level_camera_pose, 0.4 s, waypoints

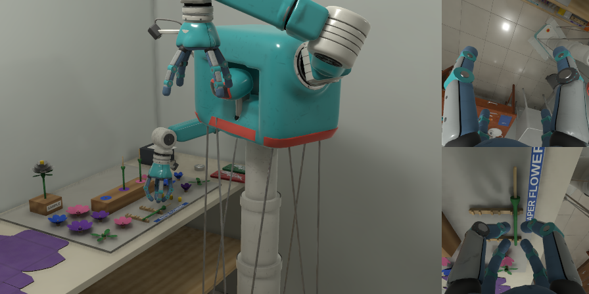R -220 719 1784, -12 98 -16, 26 -13 -96, 26, tips 0 -19 123, 20 0 123, 0 20 123, -20 0 123. L -44 197 1083, 0 100 0, -57 0 82, 126, tips 0 73 123, 73 0 123, 0 -73 123, -73 0 123. Base. Camera 1590, 0 29 96, 100 0 0
R445680696488598484526487404026t500500500i500500500m500500500r500500500 L489549521500600500443500582126t500500500i500500500m500500500r500500500 B500500500

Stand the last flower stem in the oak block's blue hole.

R443690692488598484527487405023t500501500i498500500m500498500r502500500
